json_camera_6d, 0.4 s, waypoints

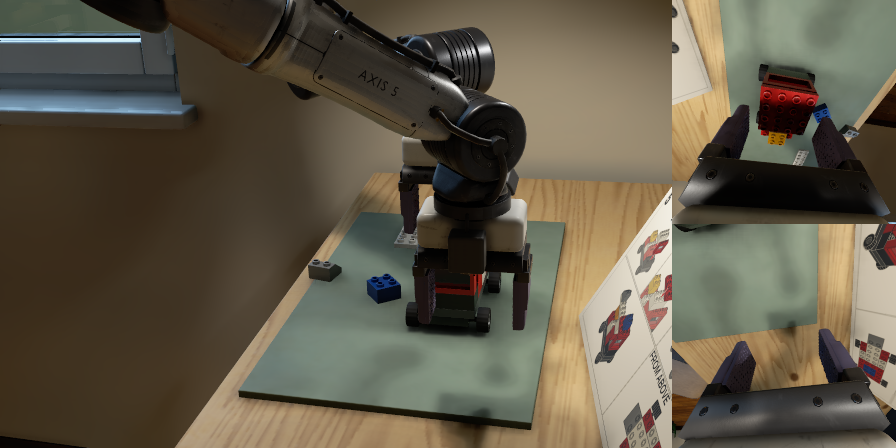R 131 79 900, 6 92 38, 97 4 -26, 77. L 127 -5 1045, 6 92 38, -96 -5 28, 77. Base. Camera 537, -6 -92 -38
{"right": {"position": [0.131, 0.079, 0.900], "rotation": [0.254, -0.386, 0.887, 0.965, 0.043, -0.258], "gripper": 0.077}, "left": {"position": [0.127, -0.005, 1.045], "rotation": [-0.275, 0.383, -0.882, -0.960, -0.052, 0.276], "gripper": 0.077}, "base": [0.000, 0.000, 0.000]}

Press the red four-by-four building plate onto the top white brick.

{"right": {"position": [0.130, 0.079, 0.900], "rotation": [0.254, -0.385, 0.887, 0.965, 0.043, -0.258], "gripper": 0.077}, "left": {"position": [0.127, -0.004, 1.047], "rotation": [-0.274, 0.387, -0.881, -0.960, -0.053, 0.276], "gripper": 0.038}, "base": [0.000, 0.000, 0.000]}
